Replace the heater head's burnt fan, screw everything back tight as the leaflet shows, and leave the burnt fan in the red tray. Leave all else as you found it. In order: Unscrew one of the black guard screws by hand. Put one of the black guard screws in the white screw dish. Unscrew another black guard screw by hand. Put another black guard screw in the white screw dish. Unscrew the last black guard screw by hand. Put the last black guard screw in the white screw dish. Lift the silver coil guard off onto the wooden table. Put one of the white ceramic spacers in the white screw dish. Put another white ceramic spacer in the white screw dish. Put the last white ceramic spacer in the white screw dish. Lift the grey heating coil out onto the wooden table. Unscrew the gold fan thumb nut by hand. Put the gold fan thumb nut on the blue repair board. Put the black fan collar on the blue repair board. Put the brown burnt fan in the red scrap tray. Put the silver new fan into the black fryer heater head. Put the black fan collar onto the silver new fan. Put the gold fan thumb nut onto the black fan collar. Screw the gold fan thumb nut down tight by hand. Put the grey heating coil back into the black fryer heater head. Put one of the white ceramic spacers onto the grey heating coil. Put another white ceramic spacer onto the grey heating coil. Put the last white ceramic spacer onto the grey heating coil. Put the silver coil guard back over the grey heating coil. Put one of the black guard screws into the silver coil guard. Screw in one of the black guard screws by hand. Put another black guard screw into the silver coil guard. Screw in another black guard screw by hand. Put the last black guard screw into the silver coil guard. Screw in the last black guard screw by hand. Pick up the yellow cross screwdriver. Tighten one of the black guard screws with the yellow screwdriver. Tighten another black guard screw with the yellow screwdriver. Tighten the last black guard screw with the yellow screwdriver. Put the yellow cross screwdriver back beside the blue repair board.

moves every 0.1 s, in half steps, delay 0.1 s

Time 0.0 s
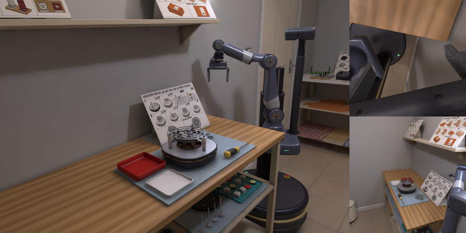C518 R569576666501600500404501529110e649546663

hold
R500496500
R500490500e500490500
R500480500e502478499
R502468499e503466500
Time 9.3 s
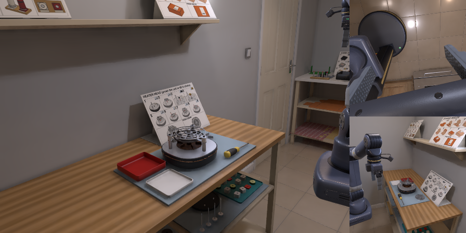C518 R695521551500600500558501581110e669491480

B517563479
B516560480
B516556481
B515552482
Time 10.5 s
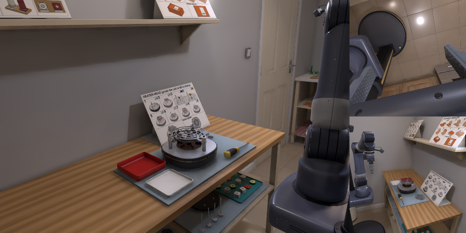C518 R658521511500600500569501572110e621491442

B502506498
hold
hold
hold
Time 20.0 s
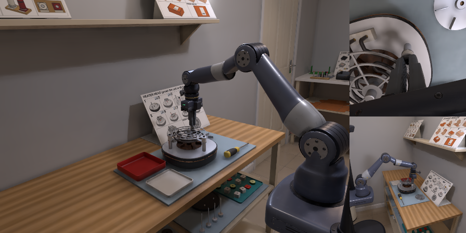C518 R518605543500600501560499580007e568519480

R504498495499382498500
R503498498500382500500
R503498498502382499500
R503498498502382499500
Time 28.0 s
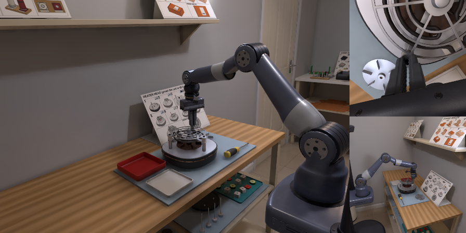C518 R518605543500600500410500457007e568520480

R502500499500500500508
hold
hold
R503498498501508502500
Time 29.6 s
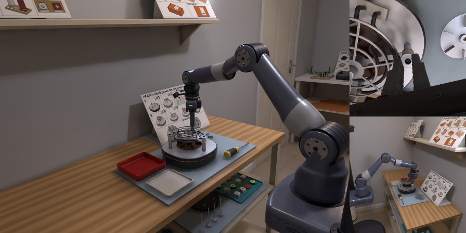C518 R518605543500600500526500597015e568520480

R502498499501616502500
R502498499500620503500
R503498498500618503500
R503498498498618501500
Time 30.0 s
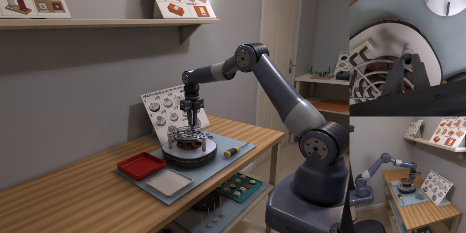C518 R518605543500600500592500540015e568520480

R502498499498618501500
R502498499500618500500
R502498499500616500500
R502498499501618502500
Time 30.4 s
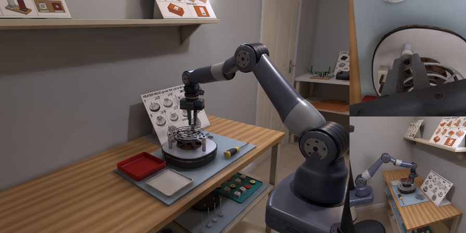C518 R518605543501600500589499454015e568520481

R502500499501618502500
R502498499500620503500
R502498499498618501500
R502498499498618501500
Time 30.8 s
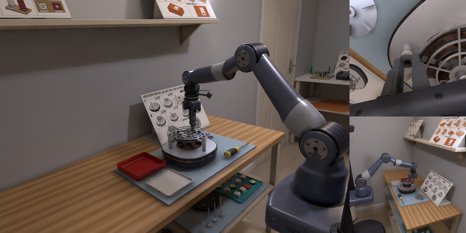C518 R518605543500600500519500402015e568520480

R502498499500616500500
R503498498500610500485
R502498499501568502500
R502498499501522502500
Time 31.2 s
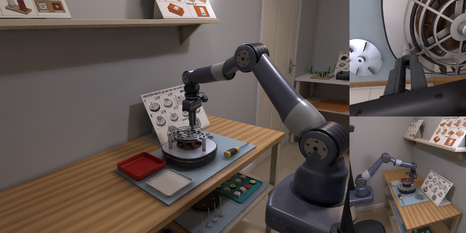C518 R518605543500600500441500419009e568520480

hold
R500498497500492500500
R500498497500450500500
R500498497500406500500
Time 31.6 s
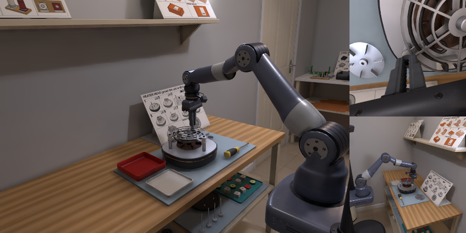C518 R518605543500600500443500417008e569519480

R500498497500386500500
R500498497502380499500
R500498497502380499500
R502498496499380498500
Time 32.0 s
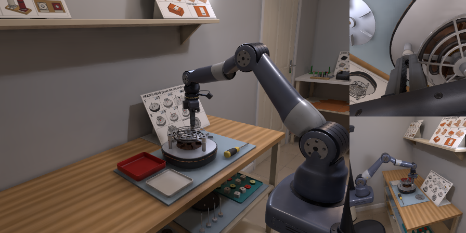C518 R518605543500600500525500403008e569519480

R502498496499380498500
R502498496499380498500
R502498496499380498500
R502498496499380498500
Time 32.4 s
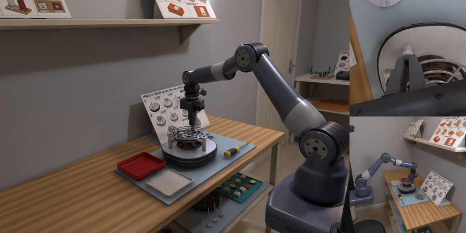C518 R518605543500600500591500459008e568519480

R502498496499382498500
R502498496499380498500
R502498496500380497500
R502498496500382497500
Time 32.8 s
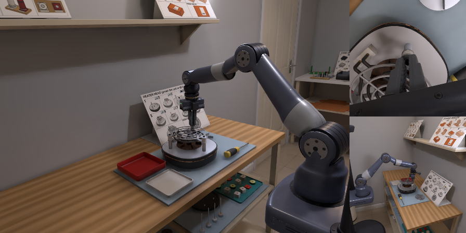C518 R518605543500600500589500545008e568520480

R502498496499380498500
R502500496499380498500
R505500496500380500500
R503500498500380500500
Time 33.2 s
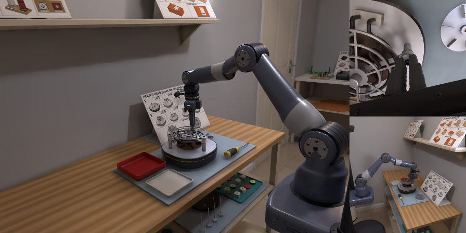C518 R518605543500600500520500598008e568520480

R503500498500382497500
R503500498500380497500
R503500498502382499500
R503500498502384499500
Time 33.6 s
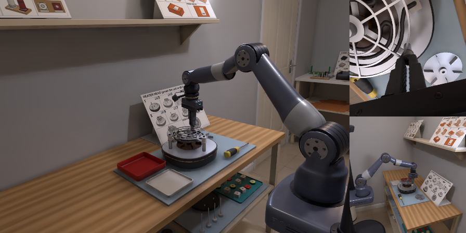C518 R518605543500600500435500576008e568519480

R503500498502384499500
R503500498499384498500
R503500498499382498500
R503500498502390499500
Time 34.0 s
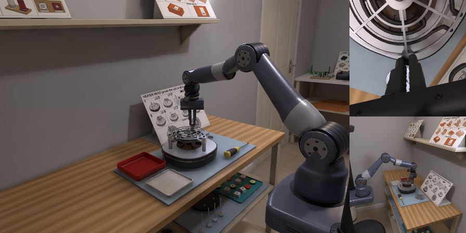C518 R518605543500600500400500497008e569519480

R502500499502434499500
R502500499500478500500
hold
hold
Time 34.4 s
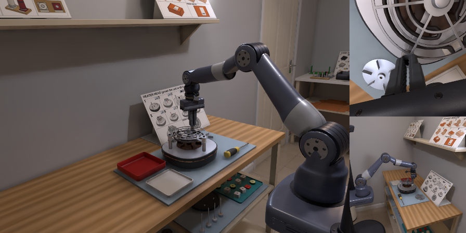C518 R518605543500600500410500457008e569519480

R502500499500500500510
R502500499500500500508
hold
hold
R502498499500508500500
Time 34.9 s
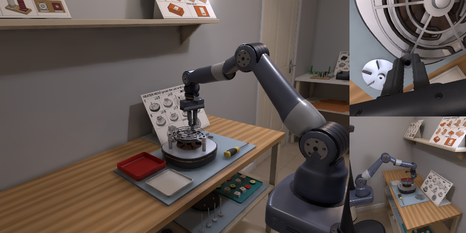C518 R518605543500600500410500457016e568519480

R502498499500550500500
R502498499498594501500
R502498499500614503500
R502498499500618500500
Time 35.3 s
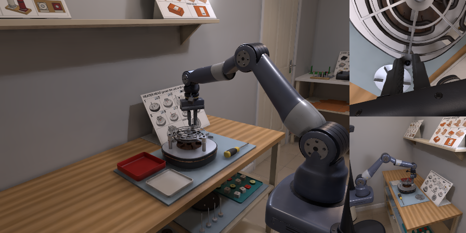C518 R518605543500600500400500493016e568520480

R502496499500618500500
R502498499500616500500
R504498499501616502500
R503498498500618503500
